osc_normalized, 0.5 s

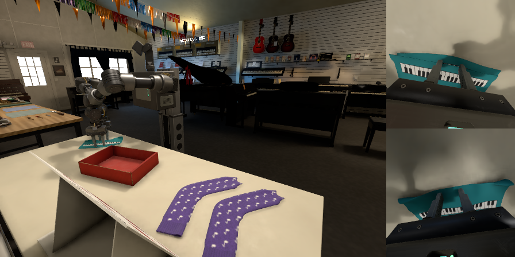R 452 -32 815, 9 13 -99, -84 55 0, 38. L 507 52 814, -4 -5 -100, 84 -55 0, 40. Base. Camera 836 1248 1254, -67 -68 -30, -71 71 -2

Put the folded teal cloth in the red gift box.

[0.003, 0.004, -0.004, 0.000, 0.000, 0.000, 0.37, -0.001, 0.000, -0.002, 0.000, -0.005, 0.000, 0.41, 0.000, 0.000, 0.000]
